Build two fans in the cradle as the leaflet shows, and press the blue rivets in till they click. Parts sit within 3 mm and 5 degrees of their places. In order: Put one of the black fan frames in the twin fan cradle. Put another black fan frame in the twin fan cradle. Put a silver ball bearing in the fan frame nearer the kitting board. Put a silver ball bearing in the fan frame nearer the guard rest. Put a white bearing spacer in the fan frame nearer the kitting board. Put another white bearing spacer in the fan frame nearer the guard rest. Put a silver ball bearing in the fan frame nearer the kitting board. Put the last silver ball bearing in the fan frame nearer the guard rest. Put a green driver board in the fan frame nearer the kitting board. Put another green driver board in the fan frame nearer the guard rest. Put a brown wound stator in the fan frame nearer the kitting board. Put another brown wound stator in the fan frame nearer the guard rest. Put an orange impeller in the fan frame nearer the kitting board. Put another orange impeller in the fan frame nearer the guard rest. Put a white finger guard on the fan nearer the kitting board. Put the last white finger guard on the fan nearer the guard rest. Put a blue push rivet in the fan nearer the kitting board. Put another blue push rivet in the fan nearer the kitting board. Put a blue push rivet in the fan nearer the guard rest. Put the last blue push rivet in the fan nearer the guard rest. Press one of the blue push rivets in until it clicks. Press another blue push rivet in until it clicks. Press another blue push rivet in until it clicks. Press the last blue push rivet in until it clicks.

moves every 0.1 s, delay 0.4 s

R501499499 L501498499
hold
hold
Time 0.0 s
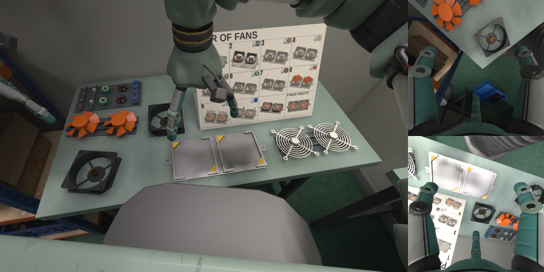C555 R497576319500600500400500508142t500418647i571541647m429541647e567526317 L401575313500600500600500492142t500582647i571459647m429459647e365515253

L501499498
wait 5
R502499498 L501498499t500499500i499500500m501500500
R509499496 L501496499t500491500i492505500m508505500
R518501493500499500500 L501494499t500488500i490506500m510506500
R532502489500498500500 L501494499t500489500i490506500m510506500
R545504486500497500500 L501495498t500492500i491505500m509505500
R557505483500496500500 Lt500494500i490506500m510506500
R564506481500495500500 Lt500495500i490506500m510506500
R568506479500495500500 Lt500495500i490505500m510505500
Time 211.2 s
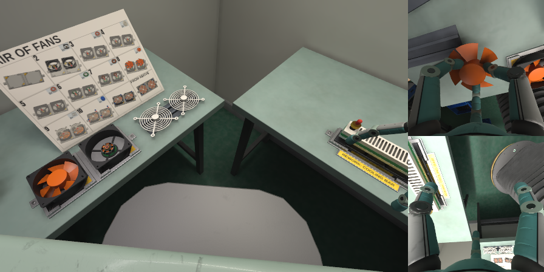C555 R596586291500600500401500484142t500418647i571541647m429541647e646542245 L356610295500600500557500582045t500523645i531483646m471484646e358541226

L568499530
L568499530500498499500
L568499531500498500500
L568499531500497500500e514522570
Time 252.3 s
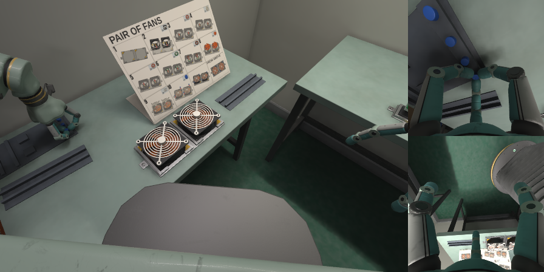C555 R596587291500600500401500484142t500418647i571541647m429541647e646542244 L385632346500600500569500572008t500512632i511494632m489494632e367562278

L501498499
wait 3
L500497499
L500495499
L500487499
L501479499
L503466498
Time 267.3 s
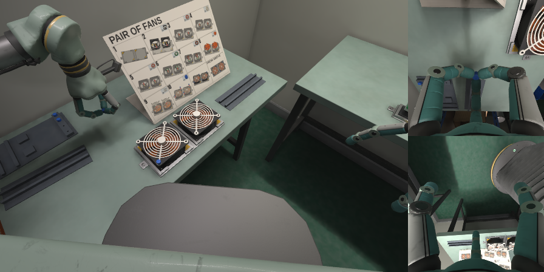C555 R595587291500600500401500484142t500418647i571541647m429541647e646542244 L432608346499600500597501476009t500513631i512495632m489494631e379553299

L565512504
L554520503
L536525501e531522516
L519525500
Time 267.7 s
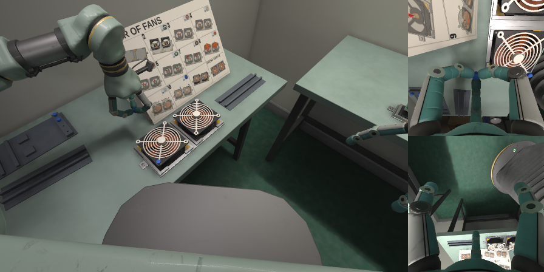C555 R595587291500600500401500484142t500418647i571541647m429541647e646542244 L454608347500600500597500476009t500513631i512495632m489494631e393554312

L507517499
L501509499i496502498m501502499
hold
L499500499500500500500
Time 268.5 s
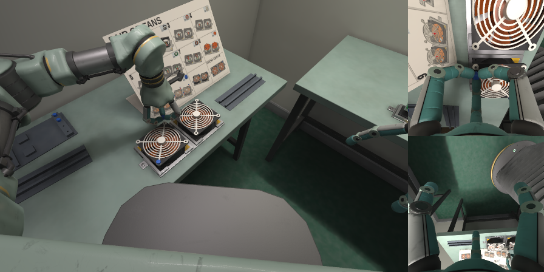C555 R595587291500600500401500484142t500418647i571541647m429541647e646542244 L469618348500600500597500476009t500513631i511494632m489495631e405561318

L498499499
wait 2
L498503500
L499507500
L499510500i498503498
L499510499
L499508499
L499506499
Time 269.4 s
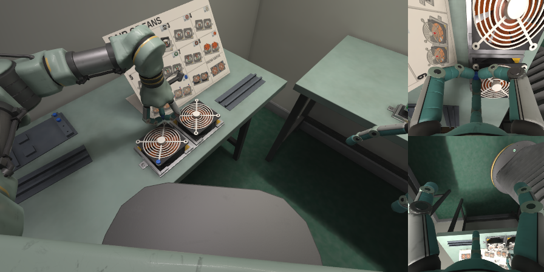C555 R595587291500600500401500484142t500418647i571541647m429541647e646542244 L468618348500600500597500476009t500513631i511494632m489495631e404562318

L499505499
L499504499
L499504499
hold
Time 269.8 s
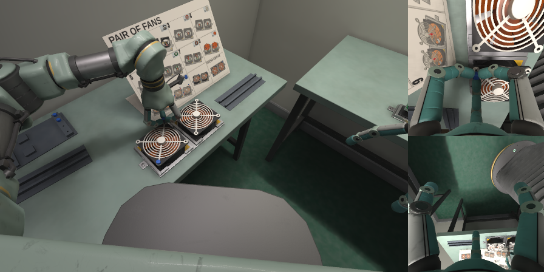C555 R595587291500600500401500484142t500418647i571541647m429541647e646542244 L468621348500600500597500476009t500513631i511495632m489495631e405564318

hold
L499500499
hold
hold
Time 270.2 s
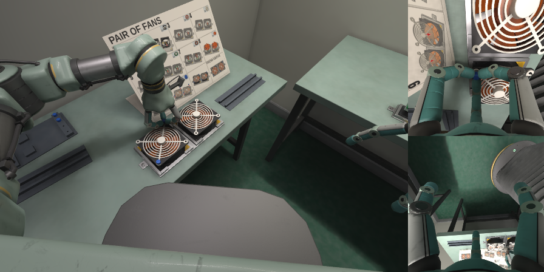C555 R595587291500600500401500484142t500418647i571541647m429541647e646542244 L468623348500600500597500476009t500513631i511495632m489495631e405565317

Lt500499499i499501499m501501499
Lt500499500i499500500m501500500
Lt500502500i501499500m499499500
Lt500502500i502499500m498499500
hold
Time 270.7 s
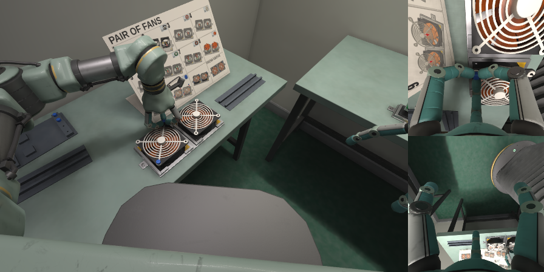C555 R595587291500600500401500484142t500418647i571541647m429541647e646542244 L468624348500600500597500476010t500513632i511495632m489495631e405565317

hold
Lt500501500i501499500m499499500
Lm499499501
Lt500501501
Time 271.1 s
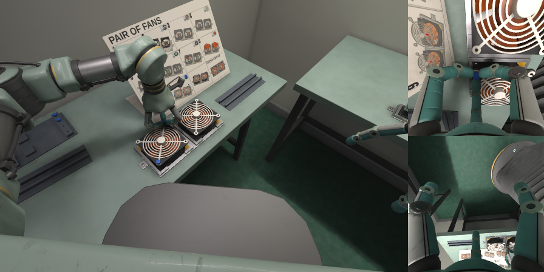C555 R595587291500600500401500484142t500418647i571541647m429541647e646542244 L468624348500600500597500476013t500515632i513494632m487494632e405565317

Li501499501m499499501
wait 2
L499490499t500502500i502498500m498498500
L498481499
L492468499
L483460498
L465464495
L447473493
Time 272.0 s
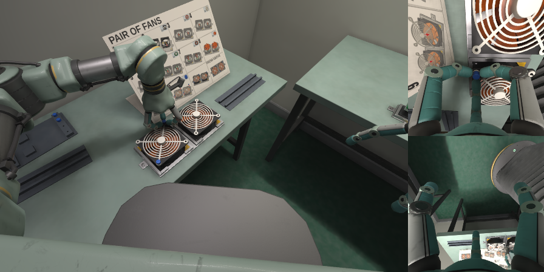C555 R595587291500600500401500484142t500418647i571541647m429541647e646542244 L468623348500600500597500476019t500517633i515492633m485492633e404564318

L433485491
L426493491e448495460
L425497491
L425499492
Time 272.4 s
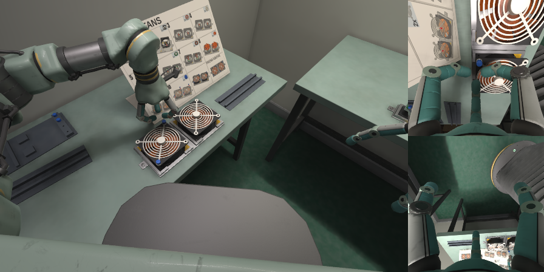C555 R595587291500600500401500484142t500418647i571541647m429541647e646542244 L460611348500600500597500476021t500518633i516491633m484491632e398556315

L425499495
L425499498
L424499503
L425499506
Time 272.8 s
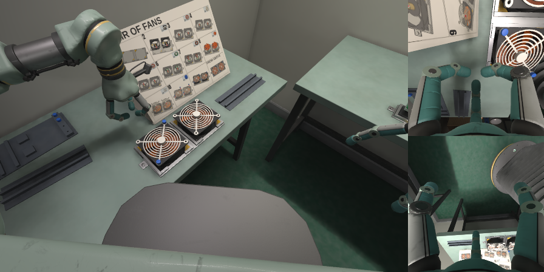C555 R595587291500600500401500484142t500418647i571541647m429541647e646542244 L441610346500600500597500476021t500518633i516491633m484491633e383555302

L425499511
L426499515
L427499518
L428500520
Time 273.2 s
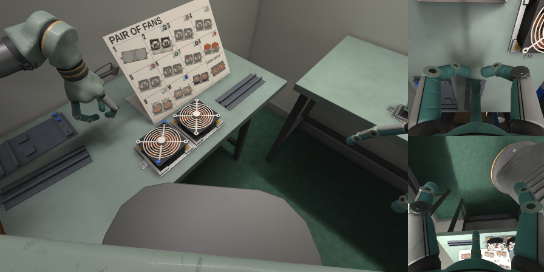C555 R596587291500600500401500484142t500418647i571541647m429541647e646542244 L418610345500600500597500476021t500518633i516491633m484491633e372553290

L429503520
L432509519
L444521515
L459532511
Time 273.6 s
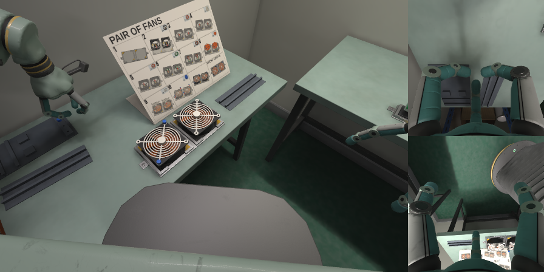C555 R596587291500600500401500484142t500418647i571541647m429541647e646542244 L396610350501600499597499476021t500518633i516491633m484491633e369551285

L476535506
L488531503
L496520500
hold
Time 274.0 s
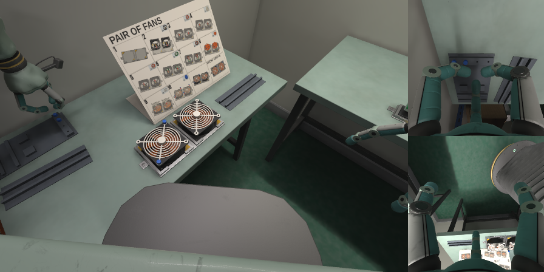C555 R596587291500600500401500484142t500418647i571541647m429541647e646542244 L376614356501600499597499476021t500518633i516491633m484491633e370553286

L501503499
hold
hold
hold
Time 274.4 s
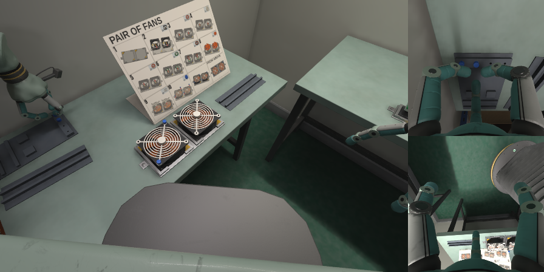C555 R596587291500600500401500484142t500418647i571541647m429541647e646542244 L372623357500600500597500476021t500518633i516491633m484491633e371556287

hold
L501498499
L502498499
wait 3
L501505499
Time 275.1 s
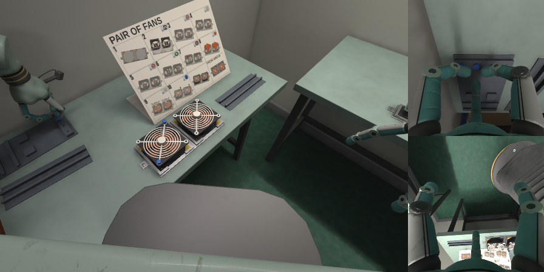C555 R596587291500600500401500484142t500418647i571541647m429541647e646542244 L372624357500600500597500476021t500518633i516491633m484491633e371556287

L501511498
L501517498
L501519498
L500517499
L500513499
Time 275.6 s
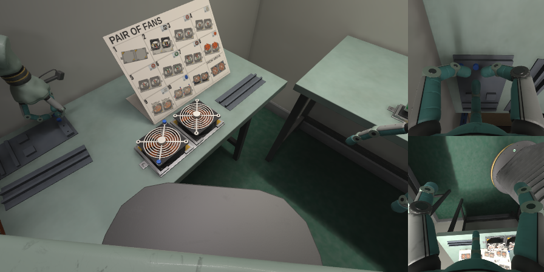C555 R596587291500600500401500484142t500418647i571541647m429541647e646542244 L372626357500600500597500476021t500518633i516491633m484491633e371557287

L500508499
hold
hold
hold
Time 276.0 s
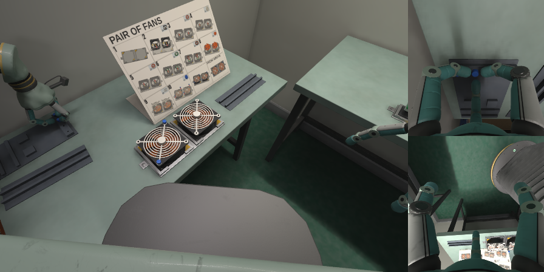C555 R596587291500600500401500484142t500418647i571541647m429541647e646542244 L373631357500600500597500476021t500518633i516491633m484491633e372559288

Lt500495500i496502500m504502500
hold
Lt500495500i496503500m504502500
Lt500496500i496503500m504503500
Lt500496500i496503500m504503500
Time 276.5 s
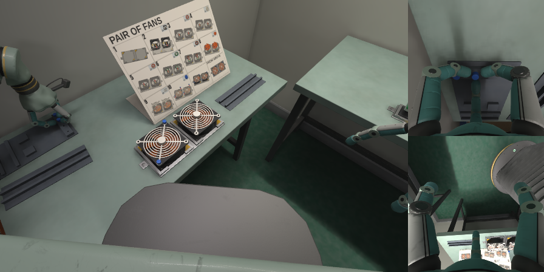C555 R596587291500600500401500484142t500418647i571541647m429541647e646542244 L373632357500600500597500476017t500516633i515491633m485491633e372560288

Lt500501500i499500500m501500500
Lt500499498i497501497m503502497
Lt500497496i494503495m505503495
Lt500495497i493504495m507504495
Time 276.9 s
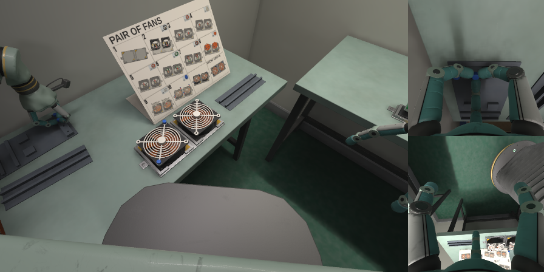C555 R596587291500600500401500484142t500418647i571541647m429541647e646542244 L373632357500600500597500476010t500512633i511494633m488493633e372560288

Lm506503496
hold
hold
L500497499
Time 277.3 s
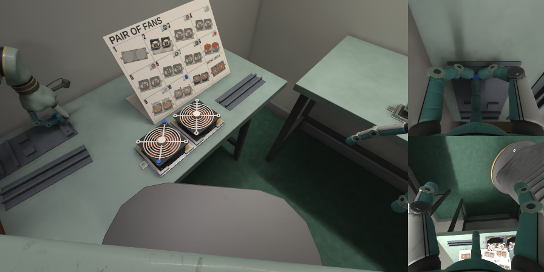C555 R596587291500600500401500484142t500418647i571541647m429541647e646542244 L373632357500600500597500476008t500512631i511494632m489494632e372560288

L500494499
L500487499
L501478499
L503466498
L509456497
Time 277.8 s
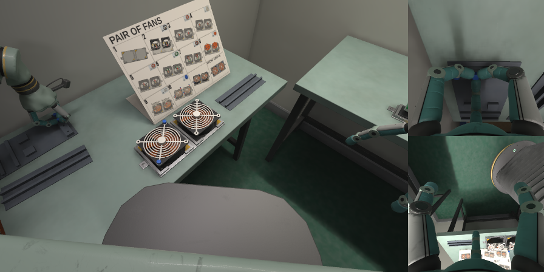C555 R596587291500600500401500484142t500418647i571541647m429541647e646542244 L373632357500600500597500476008t500511632i511494632m489494632e372560288

L526458493
L545467489
L560480485
L568489483
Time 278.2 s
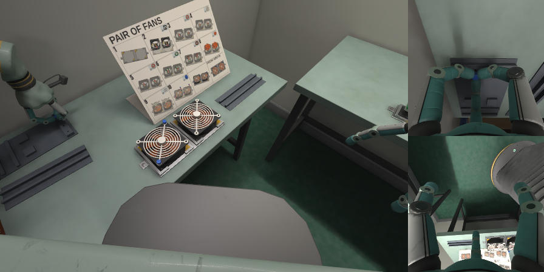C555 R596587291500600500401500484142t500418647i571541647m429541647e646542244 L373626357500600500597500476008t500511632i511494632m489494632e371556287

L571495482
L573498481
L572499481
L572499482
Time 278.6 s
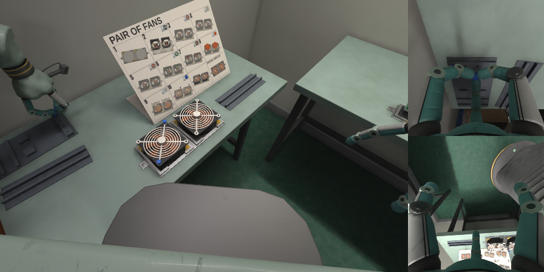C555 R596587291500600500401500484142t500418647i571541647m429541647e646542244 L385616354500600500597500476008t500511632i511494632m489494632e370553286

L573499483
L573499483
L573499485
L573498486
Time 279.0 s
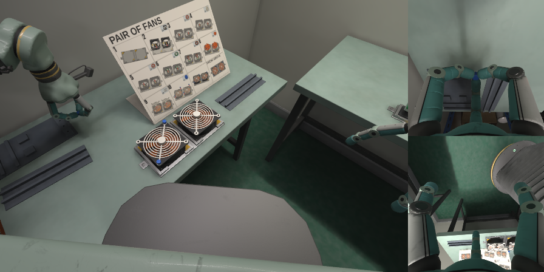C555 R596587291500600500401500484142t500418647i571541647m429541647e646542244 L407616349500600500597500476008t500511632i511494632m489494632e372554289

L573498488
L573498490
L573499491
L573499492e550511539
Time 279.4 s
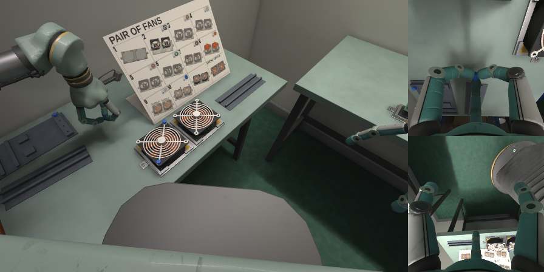C555 R595587291500600500401500484142t500418647i571541647m429541647e646542244 L429616345500600500597500476008t500511632i511494632m489494632e379556298

L573499493
L573499493
L573499494
L572499494
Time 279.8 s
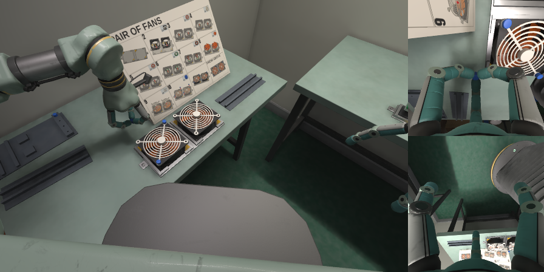C555 R595587291500600500401500484142t500418647i571541647m429541647e646542244 L454616342500600500597500476008t500511632i511494632m489494632e392558310

L568499494
L561500494
L548503495e545510513
L533506496e534510508
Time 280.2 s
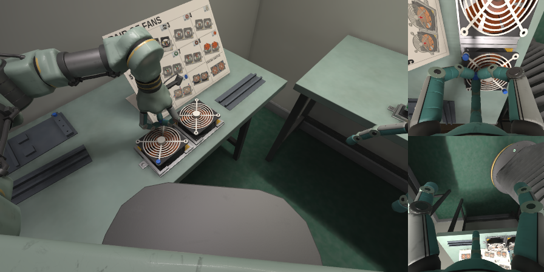C555 R595586291500600500401500484142t500418647i571541647m429541647e646542244 L474615340500600500597500476008t500511632i511494632m489494632e409560320

L519506497
L508504498
hold
hold
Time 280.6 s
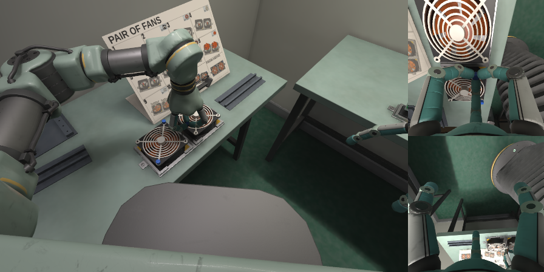C555 R595587291500600500401500484142t500418647i571541647m429541647e645542244 L492616339500600500597500476008t500511632i511494632m489494632e424562326

hold
hold
hold
L498499499
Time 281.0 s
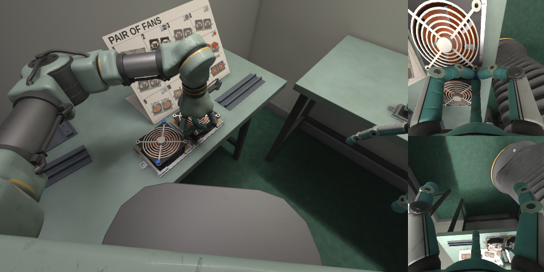C555 R595587291500600500401500484142t500418647i571541647m429541647e646542244 L496618339500600500597500476008t500511632i511494632m489494632e426564326

L497499499
hold
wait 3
L498504498
L498508497
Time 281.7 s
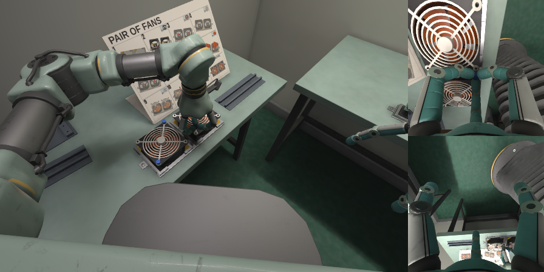C555 R595587291500600500401500484142t500418647i571541647m429541647e646542244 L495618339500600500597500476008t500511632i511494632m489494632e426564326

L498511497
L498510497
L499508498
L499506499
L499505499
L499504499
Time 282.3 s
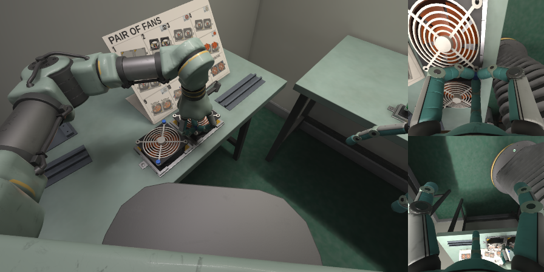C555 R595587291500600500401500484142t500418647i571541647m429541647e646542244 L495621338500600500597500476008t500511632i511494632m489494632e426566325

L499503499
L499502499
hold
hold
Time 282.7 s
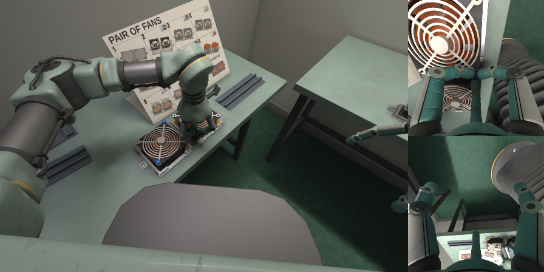C555 R595587291500600500401500484142t500418647i571541647m429541647e646542244 L495623338500600500597500476008t500511632i511494632m489494632e425567325

hold
hold
L499499499t500498499i497502498m503502499
Lt500500499i499500500m501500500
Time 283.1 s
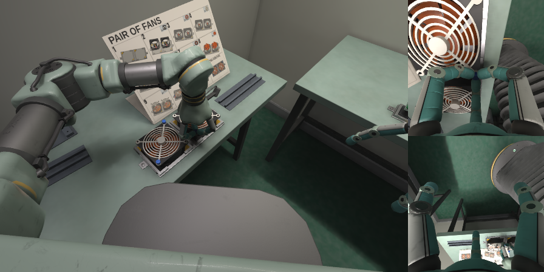C555 R595587291500600500401500484142t500418647i571541647m429541647e646542244 L495624338500600500597500476008t500511632i511494632m489494632e425567325

Lt500502500i501499500m499499500
Lt500503500i502499500m498499500
Lm498499499
hold
Lt500501500i501499500
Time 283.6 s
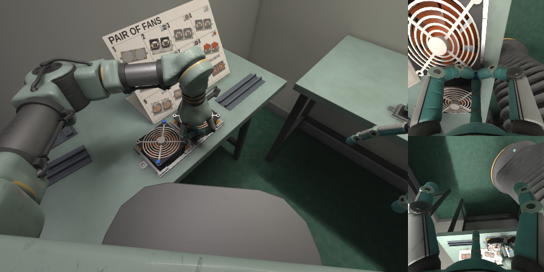C555 R595587291500600500401500484142t500418647i571541647m429541647e646542244 L495624338500600500597500476010t500512632i511494632m489493632e425567325

Lt500501500m499500500
Lm499500501
Li501499500
Lt500501501
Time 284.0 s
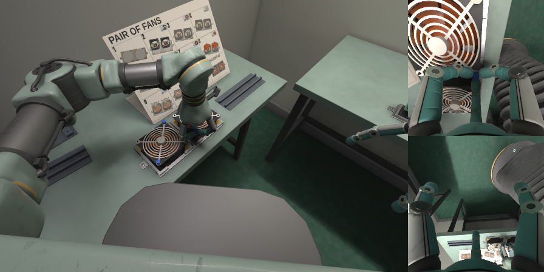C555 R595587291500600500401500484142t500418647i571541647m429541647e646542244 L495624338500600500597500476016t500516632i514492632m486492632e425567325

hold
Lm500499500
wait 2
L495492500t500502500i502499500m498499500
L489485501
L475481504
L461482506
L446486510
L436492511e446492480
L430495513e445495476
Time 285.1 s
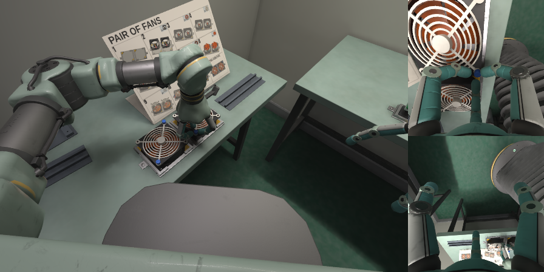C555 R595587291500600500401500484142t500418647i571541647m429541647e645542244 L492621338500600500597500476021t500518633i516491632m484491632e423565325

L428498513
L427498513
L427499513
L427499513
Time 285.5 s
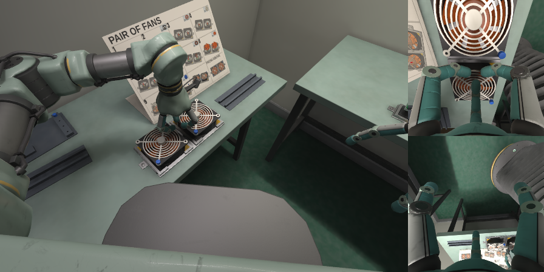C555 R595587291500600500401500484142t500418647i571541647m429541647e646542244 L473618342500600500597500476021t500518633i516491632m484491632e408562320

L427499513
L427499512
L427499513
L428499513
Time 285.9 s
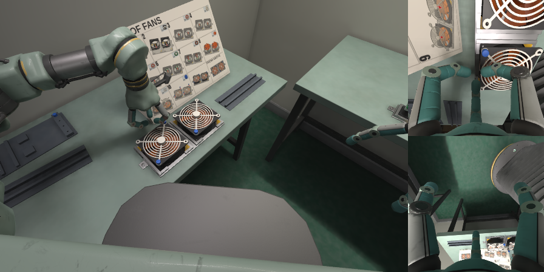C555 R595587291500600500401500484142t500418647i571541647m429541647e646542244 L454617346500600500597500476021t500518633i516491632m484491632e393560310

L428499513
L428499513
L427498513
L427498513
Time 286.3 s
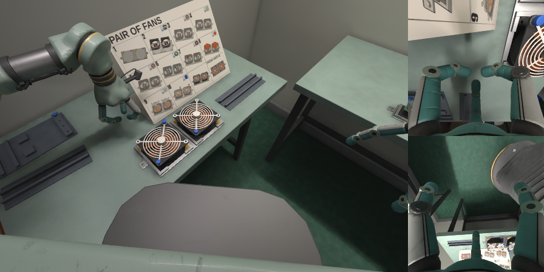C555 R596587291500600500401500484142t500418647i571541647m429541647e646542244 L429618351500600500597500476021t500518633i516491632m484491632e381557301

L427498513
L428499512
L428499512
L428499513
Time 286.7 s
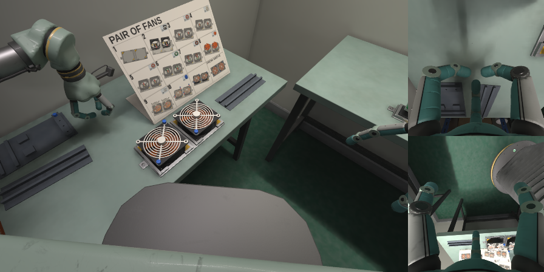C555 R596587291500600500401500484142t500418647i571541647m429541647e646542244 L410617355500600500597499476021t500518633i516491632m484491632e375555293

L429500513
L434505511
L443510509
L457515506
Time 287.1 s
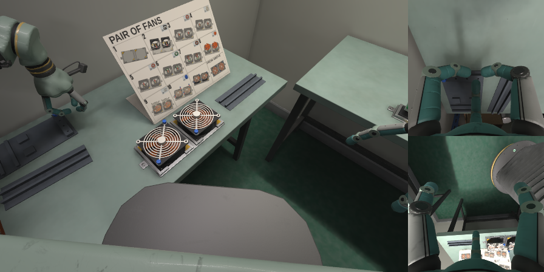C555 R596587291500600500401500484142t500418647i571541647m429541647e646542244 L388618359501600500597499476021t500518633i516491632m484491632e373554290

L473517504
L486513502
hold
hold
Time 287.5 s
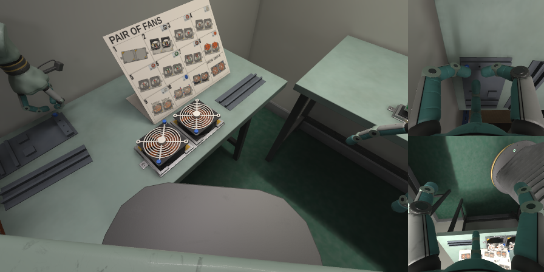C555 R596587291500600500401500484142t500418647i571541647m429541647e646542244 L369620362501600500597499476021t500518633i516491632m484491632e374554292

hold
hold
hold
hold
